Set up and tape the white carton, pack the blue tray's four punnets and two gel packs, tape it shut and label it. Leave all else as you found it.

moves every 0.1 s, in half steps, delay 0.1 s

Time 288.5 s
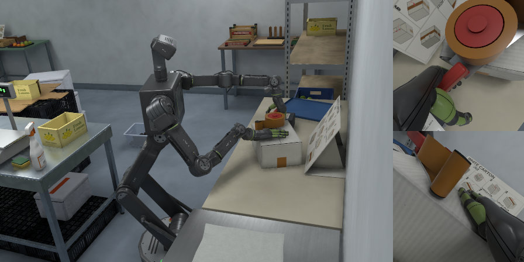C525 R572742700545589511587454520029t555604574i527644597m505653602r482645597l460623585e479726635 L587732763459589519435456563061t515497624i522422626m503420626r486422622l468415611e522676794

Rt501499501m500495506r501495504 Li499517496m502516494r502516496l502516500
Ri500497503 Li499516494m501515493r502515494l504515499
Rt501499500 Li499515493m500514492r502514493l506514498
Rt500500501i501497503r502495506 Li498515492m500514491r502514492l506514497
Rt500500501r501495505l501499501 Li498514491m500513490r502513491l506513496
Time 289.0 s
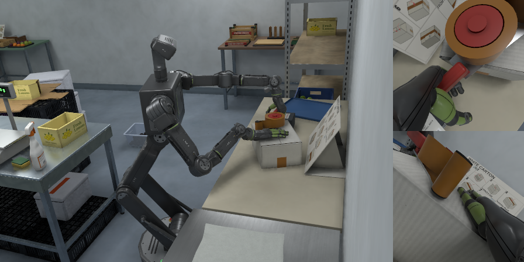C525 R572742700545589511587454520030t556604574i526643597m504654602r482644597l460623585e479726635 L587732763459589519435456563035t515497624i522448619m505445616r488446614l473441612e522676794

Rt500500501r501495506 Li499513491m501512490r501512490l505513495
Ri500497504 Li499512490m500511489r502511490l505511494
Rt501499500 Li499511489m500510488r502510489l504508495
Ri501497503m501495505 Li499511488m500509488r501509489l503506495
Rt500500501r501496505 Li499507490m500507487r501508488l503504496
